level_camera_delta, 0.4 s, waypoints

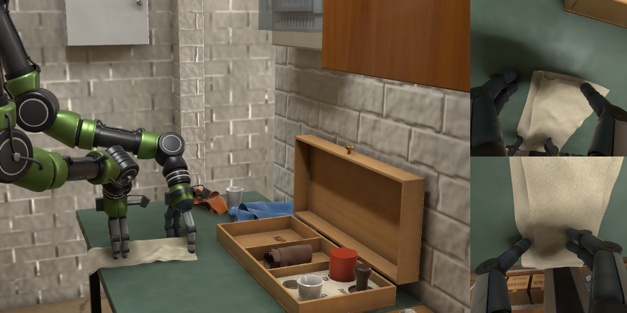R -295 568 1447, 1 100 -2, 36 -2 -93, 54, tips 0 -37 145, 12 34 146, -12 34 146. L -139 569 1506, 0 100 2, 46 2 -89, 100, tips 0 60 145, 12 -57 146, -12 -57 146. Base. Camera 586, 0 23 97, 100 0 0

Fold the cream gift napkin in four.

R501500499500500500511t500494501i500506501m500506501 L503501495500500500495t500495501i500500501m500500500 B500500500
